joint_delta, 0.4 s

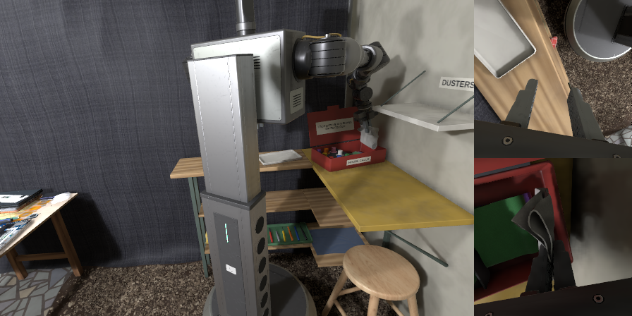R joints 90 16 -126 49 -59 6 83, 706 -329 161, 20 -20 -96, 69 -66 28, 5. L joints 104 15 -112 138 -68 -4 117, 346 136 246, 0 0 -100, -100 3 0, 38. Torso joints 838. Base. Camera -736 -471 548, 76 54 -36, 55 -83 -8

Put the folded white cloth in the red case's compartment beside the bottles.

R483499502522512457523496 B500500500
